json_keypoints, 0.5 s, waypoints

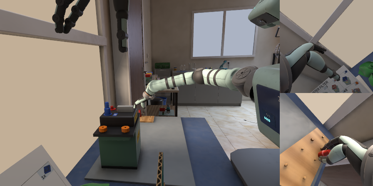R 600 -548 39, 0 0 -100, 100 -1 0, 20, tips 13 22 104, 20 55 105, 5 55 105. L 537 238 445, 34 0 -94, -94 0 -34, 81, tips 13 10 103, 18 -89 104, 3 -90 105. Base. Camera 426 501 413, 15 -96 -22, -99 -15 -4
{"right": {"points": [600.2, -548.0, 158.9, 579.8, -547.5, 39.0, 620.0, -547.8, 38.9], "thumb": [13.2, 21.9, 104.4], "index": [20.1, 54.6, 105.3], "middle": [5.4, 54.8, 105.5]}, "left": {"points": [496.8, 238.1, 558.0, 490.1, 238.3, 428.1, 584.8, 238.2, 462.2], "thumb": [12.7, 10.3, 103.3], "index": [17.8, -89.0, 104.3], "middle": [3.4, -89.5, 105.2]}, "base": [0.0, 0.0, 0.000]}

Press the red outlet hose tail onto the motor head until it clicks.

{"right": {"points": [600.4, -548.2, 158.7, 589.3, -547.7, 38.7, 610.8, -547.9, 38.7], "thumb": [13.9, 34.5, 101.3], "index": [19.3, 47.4, 103.7], "middle": [5.5, 47.4, 103.1]}, "left": {"points": [496.7, 238.1, 558.0, 490.1, 238.4, 428.1, 584.7, 238.2, 462.2]}, "base": [0.0, -0.1, 0.000]}
